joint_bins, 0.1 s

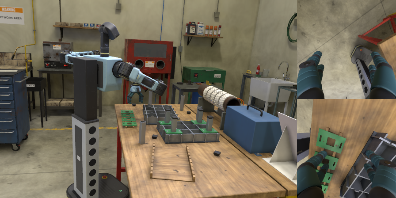R joints 60 26 -78 121 65 -102 102, 329 -34 107, 1 -1 -100, 98 -22 2, 91, tips 19 -53 131, 19 53 131, -19 53 131, -19 -53 131. L joints 81 118 -75 120 -83 95 -64, 272 509 232, 0 0 -100, 41 -91 0, 112, tips 19 66 131, 19 -66 131, -19 -66 131, -19 66 131. Torso joints 773. Base. Camera -868 -1456 619, 67 70 -25, 74 -68 6

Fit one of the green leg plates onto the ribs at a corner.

127 125 124 129 125 128 143 227 128 127 128 128 129 128 128 129 128 128 127 128 128 128 128 128 128 128 128 255 128 128 128 128 128 128 128 128 128 128 128 128 128 128 128 128
